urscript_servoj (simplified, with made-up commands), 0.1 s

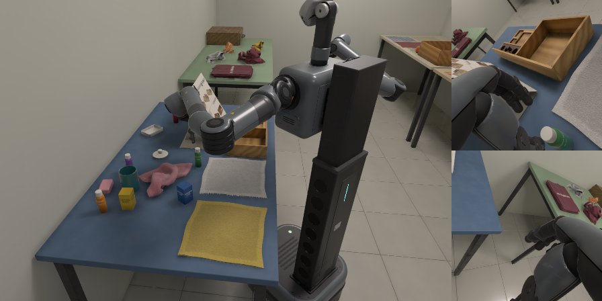R joints -36 58 53 136 76 -81 11, 371 -479 265, 0 0 -100, 100 0 0, 96, tips 17 -13 122, 29 106 123, 6 107 125, -18 107 121. L joints -34 79 29 130 111 -66 -52, 378 337 152, 1 0 -100, -34 94 -1, 47, tips 16 -15 123, 26 -78 124, 6 -78 124, -13 -40 67. Torso joints 659. Base. Camera -599 968 789, 66 -54 -52, -63 -78 -1
right: servoj([-0.6273, 1.0125, 0.9286, 2.3705, 1.3341, -1.4088, 0.1931])
right: rq_move(0)
right: set_thumb([0.017, -0.013, 0.122])
right: set_index([0.029, 0.106, 0.123])
right: set_middle([0.006, 0.107, 0.125])
right: set_ring([-0.018, 0.107, 0.121])
left: servoj([-0.5929, 1.3809, 0.5001, 2.2624, 1.9359, -1.1480, -0.9054])
left: rq_move(130)
left: set_thumb([0.016, -0.015, 0.123])
left: set_index([0.026, -0.078, 0.124])
left: set_middle([0.006, -0.078, 0.124])
left: set_ring([-0.013, -0.040, 0.067])
set_torso([0.659])
set_base([0.000, 0.000, 0.0000])

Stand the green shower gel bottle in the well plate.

left: servoj([-0.5906, 1.3823, 0.4886, 2.2597, 1.9305, -1.1432, -0.9083])
left: set_thumb([0.016, -0.016, 0.123])
left: set_index([0.027, -0.078, 0.124])
left: set_ring([-0.013, -0.040, 0.066])
set_base([0.000, 0.000, -0.0002])
